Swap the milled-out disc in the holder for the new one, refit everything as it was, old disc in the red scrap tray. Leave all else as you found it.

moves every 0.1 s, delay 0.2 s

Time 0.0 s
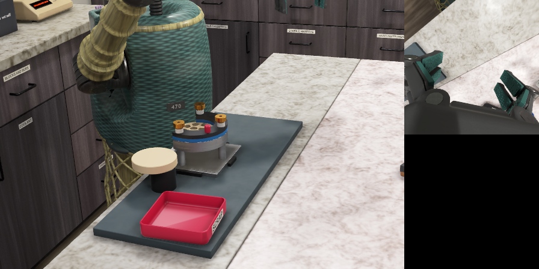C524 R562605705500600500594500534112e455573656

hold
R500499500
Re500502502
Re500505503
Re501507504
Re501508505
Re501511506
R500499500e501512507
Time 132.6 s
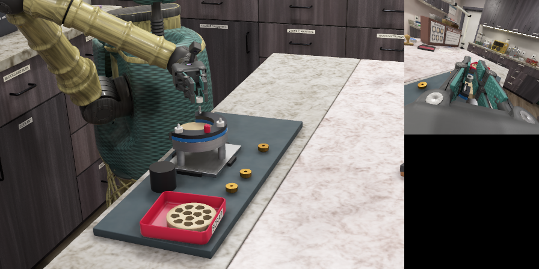C524 R490630613520500402402500480016e370578672

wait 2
R501502501
R501505501
R501506500
R500506500
R500505500
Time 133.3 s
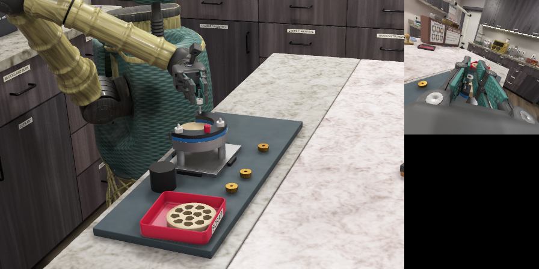C524 R490631613520500402402500480016e370578672

R500504500
hold
hold
hold
hold
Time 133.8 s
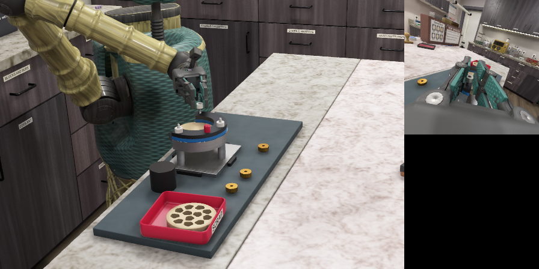C524 R490633613520500402402500480016e371579670

hold
R501503501
R501507501
R500508501
R500507501
R500505500
hold
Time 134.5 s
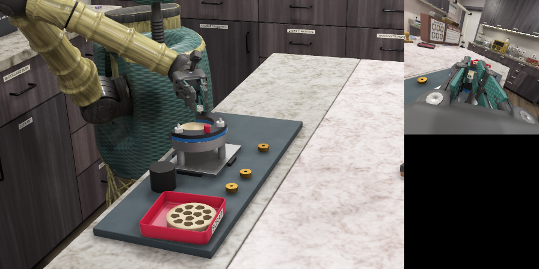C524 R490636613520500402402500480016e372579669

hold
hold
R500499501500500500512
hold
R501500500
R501500500
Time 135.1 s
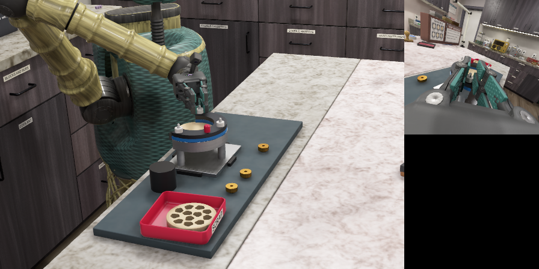C524 R490637613520500402402500480017e372579669

R501495500500499500500
R500485500502498501500
R501477498508494502500
R503475496516488504500
R505477492521483506513e446528497
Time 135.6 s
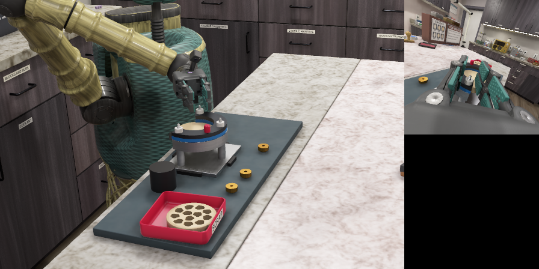C524 R490634613521502402402500479028e370579670

R509481486523479508500e453537484
R511490478522478510500e471528486
R514494477520479510500e489517487
R515497477518480511500e501514482
R515500475516481512500e510515476
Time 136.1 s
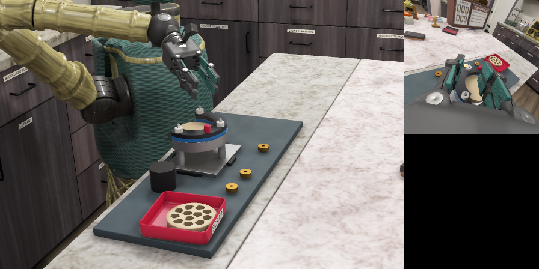C524 R494624607545539420413499450041e349590668

R514502473515481512500
R515501473515480514500
R516501471515478517500e541511465
R517502469514477520500e554507466
R517502469512477521500e565506468
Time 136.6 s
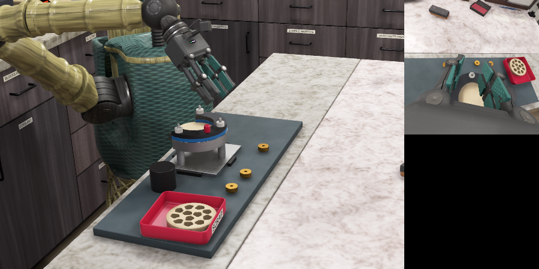C524 R503623592553575460440499420041e362599651

R517504470510476522500
R516507470508476523500
R514520474505475523500
R512538479503473522500
R507551484500474518500
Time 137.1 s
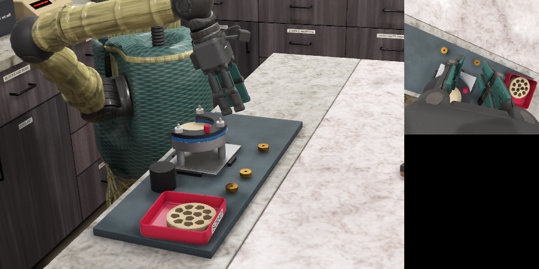C524 R511625577530595493477500403041e394603640

R504557490498477514500
R500548496498483509500
R500532499499489505500
R500517500499494502500
R500507500499498501500
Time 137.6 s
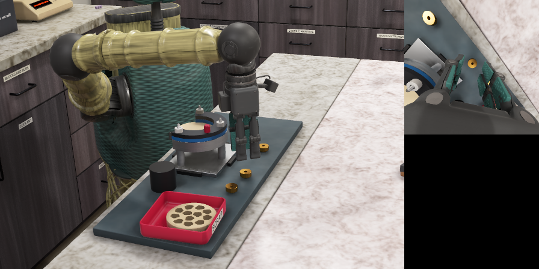C524 R515650569502600501521500402041e413613633

hold
R500500501
hold
hold
hold
R500506499
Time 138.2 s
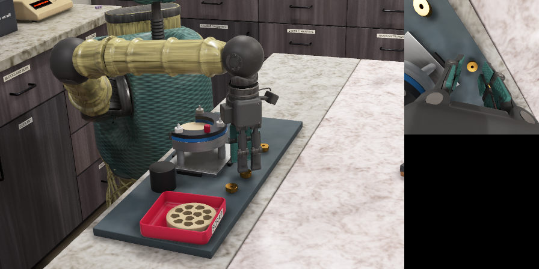C524 R515655569500600500526500403041e413614632

R500512499
R500513499
R500509500
R500505500
hold
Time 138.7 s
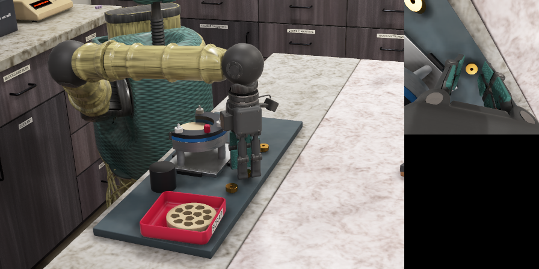C524 R515659569500600500526500403041e412616630

hold
hold
R501499501500500500460
hold
hold
hold
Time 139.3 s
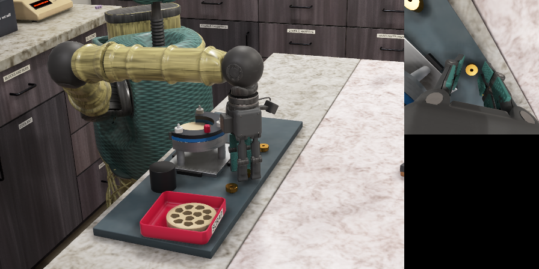C524 R515660569500600500526500403039e412616630

R500498500500499500500
R500489500500493500500
R500478501500485500500
R500467502500471500500
R499461502500458500500
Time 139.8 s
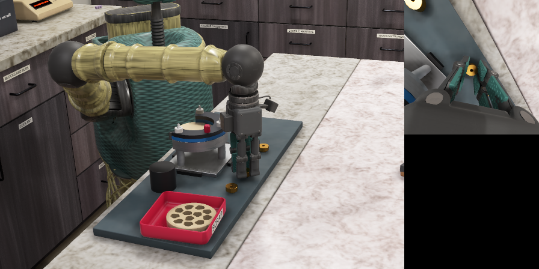C524 R515658569500600500530500405021e413616631

R498460504500452500500
R497461506500450500500
R496463509499448500500
R494467513499448501500
R489473519500446501500
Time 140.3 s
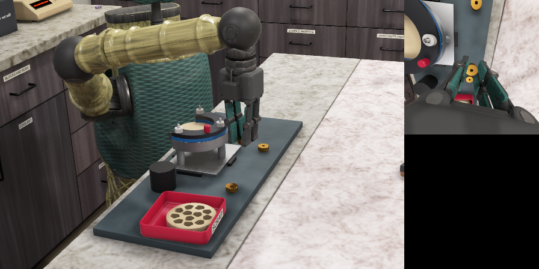C524 R514638571501600500588500452021e416613632

R484482527501445500500
R481493532501445500500e466492505
R481503532500447500500e463493506
R486509527500456500500
R493512515501469500500
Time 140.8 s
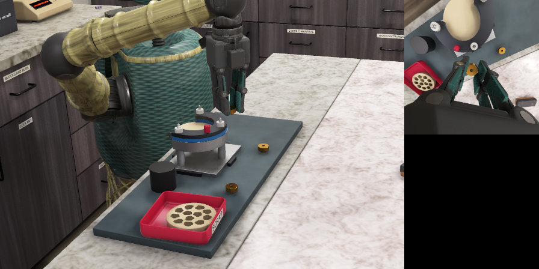C524 R505626584500600499582500557021e402610634

R497511505502482501500
R500506502501492501500
R500501501500497500500
R500500500
hold
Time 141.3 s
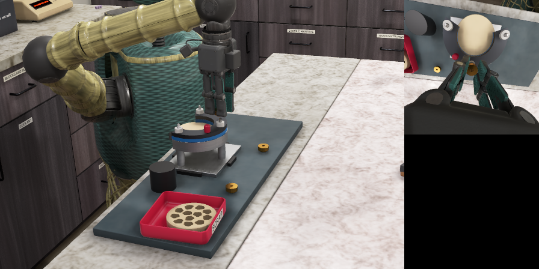C524 R502631589500600500551500586021e397613632

hold
hold
hold
hold
R501501500
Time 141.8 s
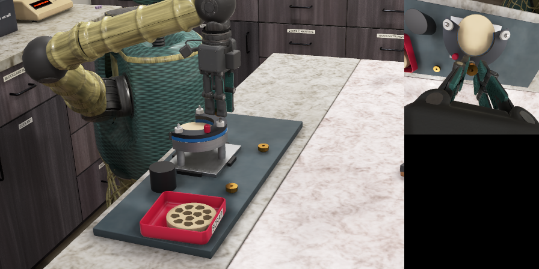C524 R502631589500600500551500586021e397613632

R501503500
R501506500
R500507500
R500506501
R500504501
hold
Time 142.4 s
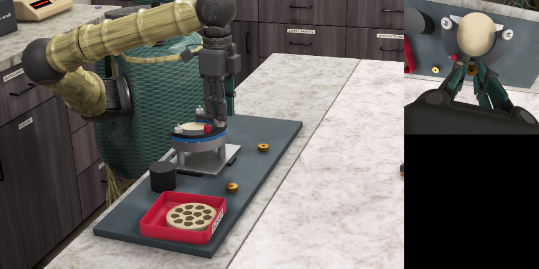C524 R502633589500600500551500586021e396614632

hold
R500501501500522500500
R500501501500544500500
R500501501500552500500
R500501501500553500500
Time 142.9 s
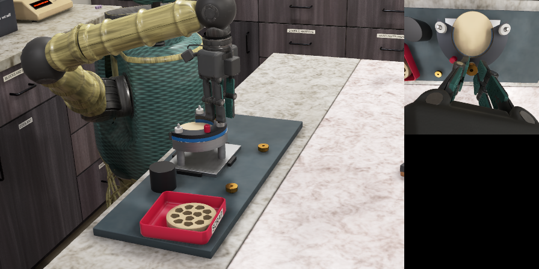C524 R502634589500600500569500573021e396613632

R500501501500553500500
R500501501500553500500
R500501501500553500500
R500501501500553500500e502483512
R500501501500553500500
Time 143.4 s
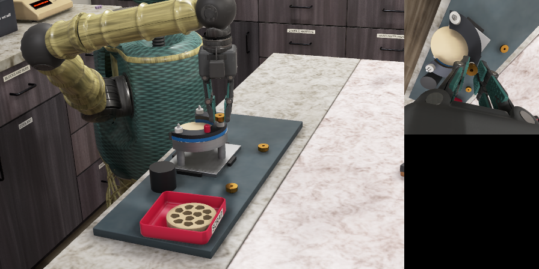C524 R502634589500600500596500473021e396605638

R500500501500553500500
R500500501500553500500
R500500501500553500500
R500500501500552500500
R500500501500552500500e507481517
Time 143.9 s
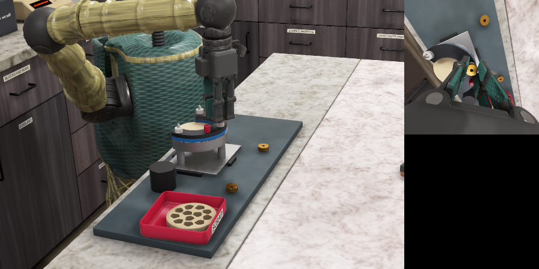C524 R502634589500600500539500408021e397598644

R500500501500553500500
R500500501500553500500
R500500500500553500500
R500500500500553500500
R500500500500552500500
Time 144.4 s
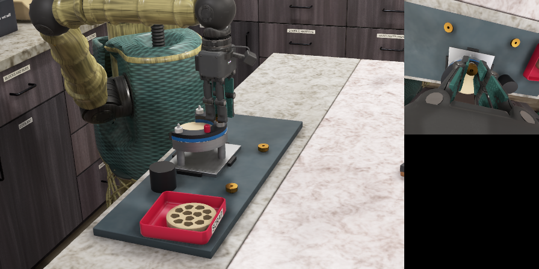C524 R502634589500600500436500423021e401587654

R500500500500552500500e515481520
R500500500500552500500
R500500500500552500500
R500500500500553500500
R500500500500553500500
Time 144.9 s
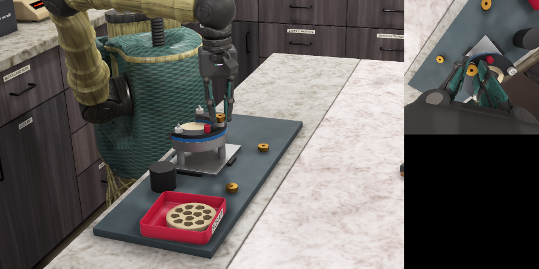C524 R502634589500600500400500501021e406579662

R500499501500552500500e523486522
R500499500500552500500
R500499501500552500500
R500499500500550500500e515493512
R500499500500549501500e506498504
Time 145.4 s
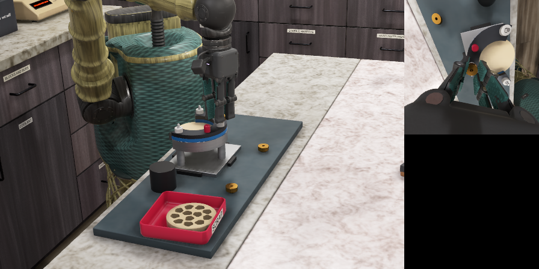C524 R502634589501600500446501584021e417572674

R500499500500550500500e502500500
R500499501501550500500e501500500
R500499501501549500500e501500499
R500499501501535500500e499501499
hold
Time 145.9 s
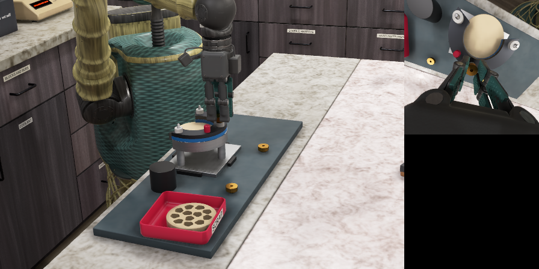C524 R502634589500600499545500589021e421570678

R500499501501503500500
hold
R500499501501500500512
hold
hold
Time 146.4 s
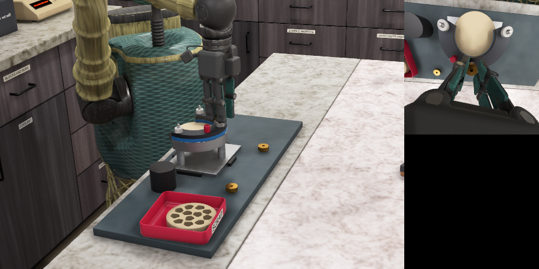C524 R502634589500600500556500583024e421570678

hold
R500500500500499500500
R500500500500484500500
R500500500500463500500
R500501500500450500500e470515472
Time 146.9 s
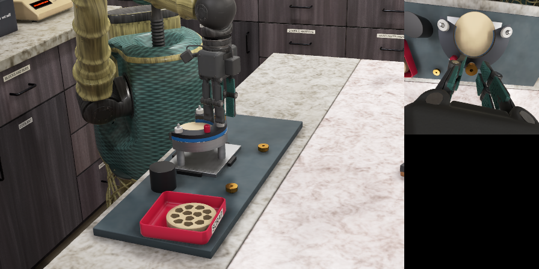C524 R502634589500600500553500585033e420570677

R500501500500447500500e467520467
R500500500500447500500
R501500500500447500500
R501500501500447500500
R500500500501447500500
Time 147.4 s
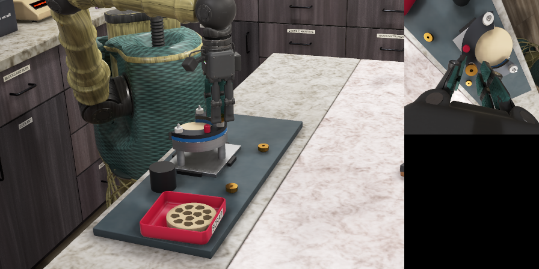C524 R502634590500600499454500589033e406580662

R500500499501447500500
R500500500500448500500
R500500501500448499500
R500500501500447500500
R500501499500450500500
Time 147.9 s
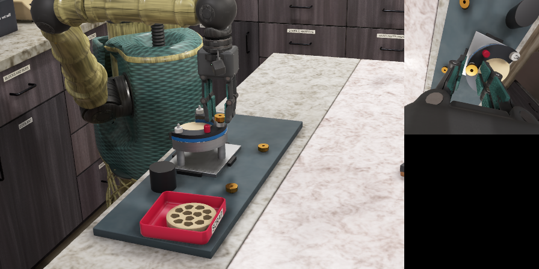C524 R502634590500600500400500510033e400589651

R501501500500453500500e497510492
R501499501500454500500
R501499501500451500500
R500501500501449500500
R500501500501448500500
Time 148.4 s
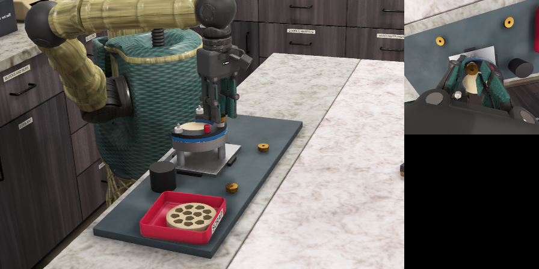C524 R502634590500600499426500433033e398594646

R500500501500447500500
R501500500500447500500
R500500500500447500500
R500500500500447500500
R500500501500447500500
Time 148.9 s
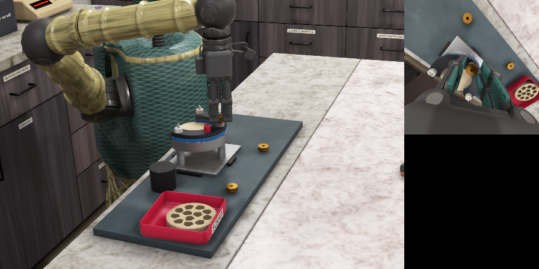C524 R502634589500600500516500401033e396604639

R501500500500447500500
R501501500500447500500
R500500500500447500500
R500500501500447501500
R501500500500448500500
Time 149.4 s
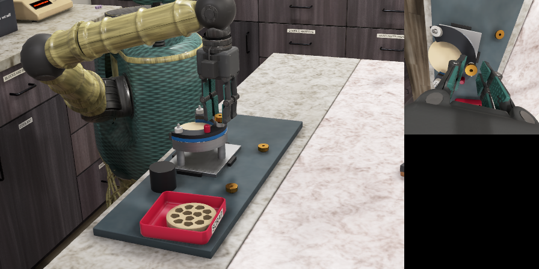C524 R502634589500600500592500461033e396612633

R501500500500447500500
R500500500500447500500
R500500501500448500500
R501500501500447500500
R501500500500455500500
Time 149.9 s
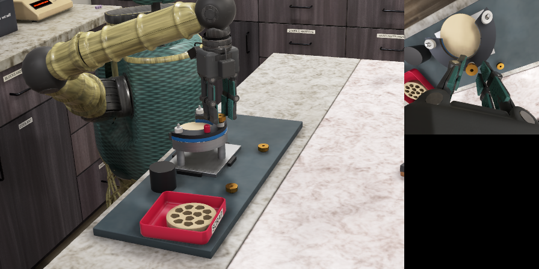C524 R502634589500600500583500556033e396619629

R500500500500476500500
hold
hold
hold
R501500501500500501467
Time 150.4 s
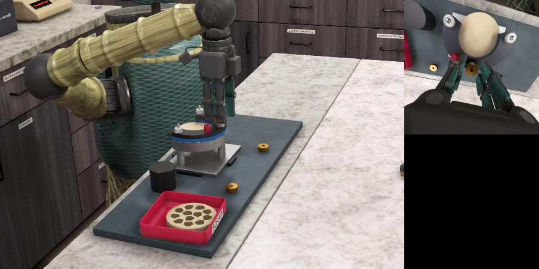C524 R502634589500600500544500590033e397622627

hold
hold
R500499500
R500499500500509500500
R500499500500529500500
R500499500500546500500
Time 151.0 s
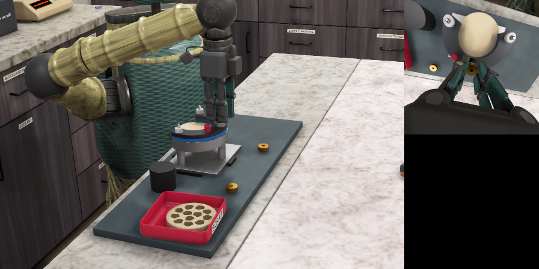C524 R502634589500600500544500590021e398622627

R500499500500552500500
R500499500500553500500
R500499500500553500500
R500499500500553500500
R500499500500553500500
